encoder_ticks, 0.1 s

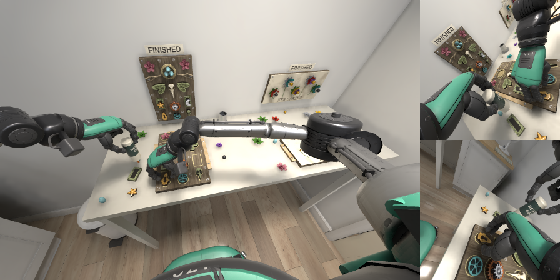R joints 74 29 -87 106 76 -51 -6, 389 78 56, -2 0 -100, 17 99 0, 33, tips 15 23 125, 23 70 126, 7 71 125, -10 40 66, -21 40 59. L joints 48 72 -46 125 73 -50 9, 461 174 160, 14 -12 -98, -75 64 -19, 28, tips 15 -25 124, 24 -68 125, 6 -68 125, -10 -43 56, -22 -42 51. Torso joints 301. Base. Head -12 42. Camera 112 -17 498, 68 -15 -72, -21 -98 1
2892,2383,1055,3250,2911,1467,1984,33,15,23,125,23,70,126,7,71,125,-10,40,66,-21,40,59,2593,2872,1528,3470,2880,1484,2145,28,15,-25,124,24,-68,125,6,-68,125,-10,-43,56,-22,-42,51,301,0,0,2048,1911,2528

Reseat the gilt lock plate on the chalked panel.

2885,2372,1053,3236,2939,1466,1924,33,15,23,125,23,70,126,7,71,125,-10,40,66,-21,40,59,2594,2872,1528,3471,2880,1484,2146,13,16,-34,122,23,-65,125,6,-64,124,-10,-43,55,-21,-41,52,301,0,0,2048,1911,2526
